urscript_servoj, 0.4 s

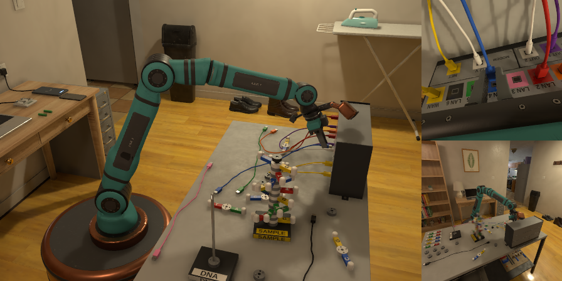R joints -20 19 86 -11 50 25, 895 271 121, 44 0 -90, -1 100 0, 15. Base. Camera 917 -1151 897, -29 82 -49, 95 32 -2
servoj([-0.3519, 0.3367, 1.4987, -0.1948, 0.8802, 0.4389])
rq_move(221)
set_base([0.000, 0.000, 0.0000])

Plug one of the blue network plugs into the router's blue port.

servoj([-0.3478, 0.3521, 1.4753, -0.1910, 0.8879, 0.4315])
rq_move(255)
set_base([0.000, 0.000, 0.0002])
